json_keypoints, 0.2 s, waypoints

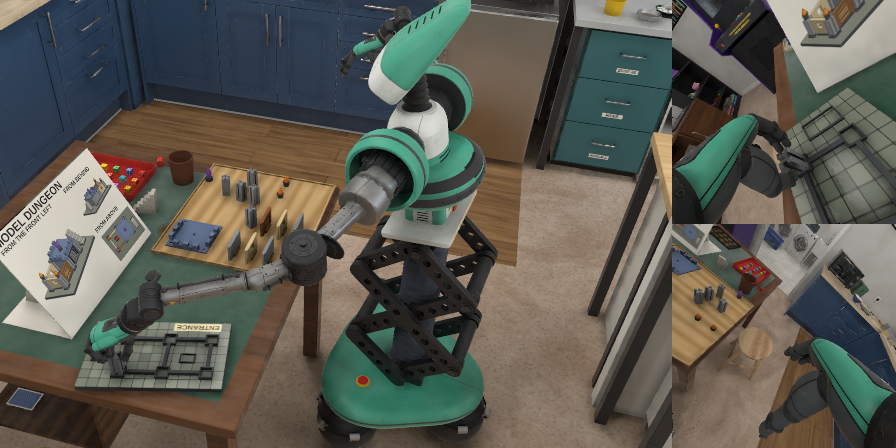R 335 -341 315, 1 0 -100, 98 20 1, 96, tips 15 -12 123, 21 106 124, 4 106 125, -13 107 122, -28 104 102. L 472 748 74, 2 2 -100, -91 -41 -3, 33, tips 15 -23 124, 24 -71 125, 6 -71 125, -10 -40 61, -22 -40 55. Base. Camera -339 1459 1255, 30 -72 -62, -91 -41 4
{"right": {"points": [333.9, -341.8, 435.0, 278.5, -352.7, 314.3, 392.2, -330.0, 315.7], "thumb": [15.0, -12.1, 123.0], "index": [21.1, 105.7, 124.2], "middle": [4.0, 106.3, 125.3], "ring": [-12.5, 106.7, 121.6], "little": [-28.1, 104.4, 102.2]}, "left": {"points": [469.8, 746.1, 193.6, 448.5, 737.6, 72.9, 496.5, 759.1, 74.4], "thumb": [14.6, -23.2, 124.0], "index": [23.5, -70.8, 125.2], "middle": [6.2, -71.0, 125.3], "ring": [-10.1, -40.1, 61.1], "little": [-21.9, -40.3, 54.9]}, "base": [0.0, 0.0, 0.000]}

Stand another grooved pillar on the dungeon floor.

{"right": {"points": [333.9, -342.0, 434.9, 278.5, -352.9, 314.2, 392.3, -330.2, 315.6], "thumb": [14.9, -12.0, 123.1], "index": [21.1, 105.6, 124.3], "ring": [-12.6, 106.7, 121.6]}, "left": {"points": [469.9, 744.7, 205.2, 448.5, 736.2, 84.5, 496.7, 757.8, 86.0], "thumb": [14.7, -22.9, 124.0], "index": [23.5, -70.7, 125.1], "middle": [6.2, -70.9, 125.2], "ring": [-10.4, -40.4, 62.2], "little": [-20.7, -39.3, 58.3]}}
